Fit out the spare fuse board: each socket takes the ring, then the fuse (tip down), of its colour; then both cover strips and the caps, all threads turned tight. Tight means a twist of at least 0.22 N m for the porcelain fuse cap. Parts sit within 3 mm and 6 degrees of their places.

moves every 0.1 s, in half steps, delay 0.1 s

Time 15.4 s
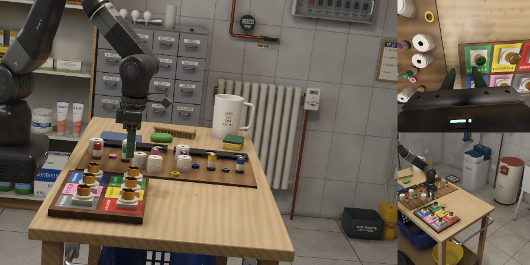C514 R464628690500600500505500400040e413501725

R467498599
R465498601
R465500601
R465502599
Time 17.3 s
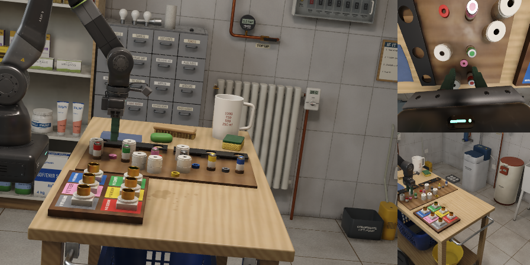C514 R449632737500600500505500400040e400495745

hold
R498512500
R498524498
R498540498
R498552498
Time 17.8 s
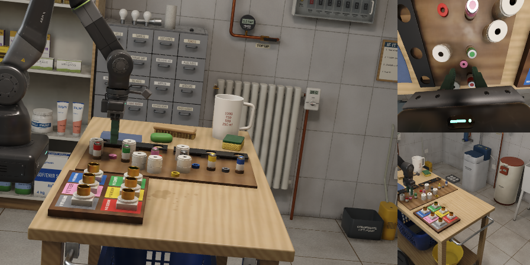C514 R449634736500600500505500400040e403496746

R498546500
R498532500
R498522500
R498516500
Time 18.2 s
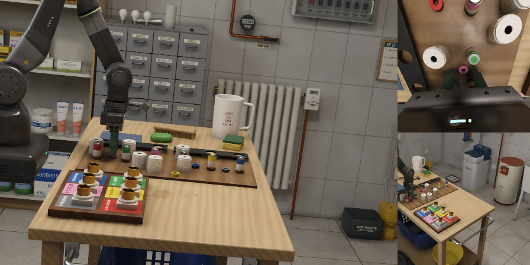C514 R449644736500600500505500400040e414500747

hold
hold
hold
R498500500500502500477
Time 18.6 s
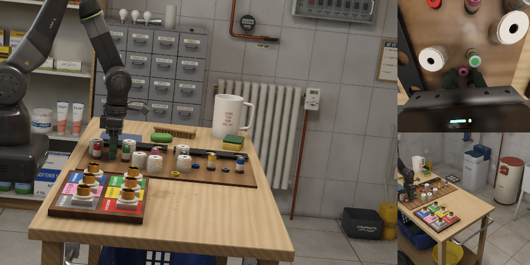C514 R449646736500600500505500400040e416501748

hold
R500500500500500500500
R500498500
hold
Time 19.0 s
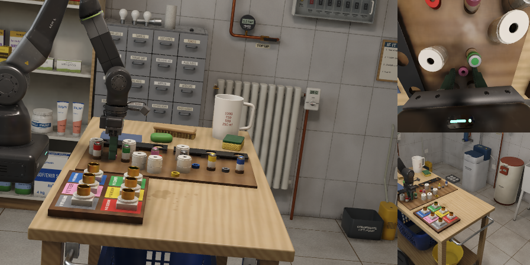C514 R449646736500600500504500400040e416501748

hold
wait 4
R498486498
R499468494
R496444477
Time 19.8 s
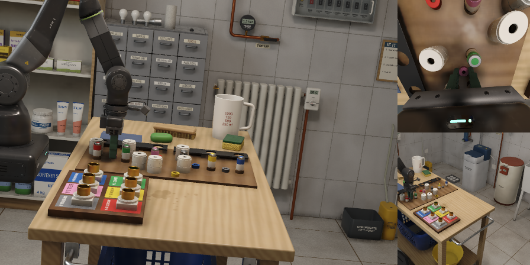C514 R449645736500600500504500400022e415501747

R495428457
R494432429
R494448409
R493464397
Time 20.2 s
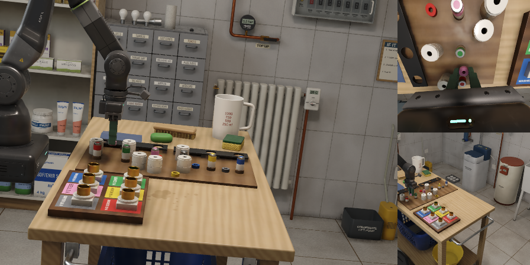C514 R448632727500600500505500400022e401495741

R493478393
R492488390
R492496388
R492498388
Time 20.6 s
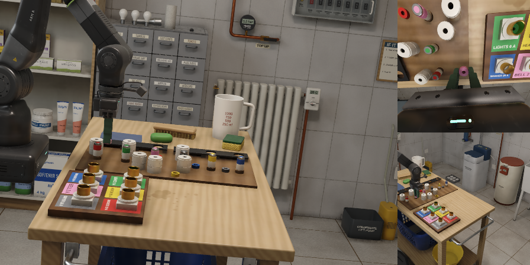C514 R446626705500600501504501400022e398494733

R492500388
R492502388
R492504388
R494506391
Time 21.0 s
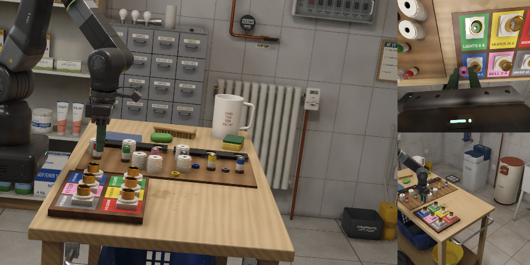C514 R445626681500600501504501400022e401496722

R493508393
R494512407
R494516427
R497518457
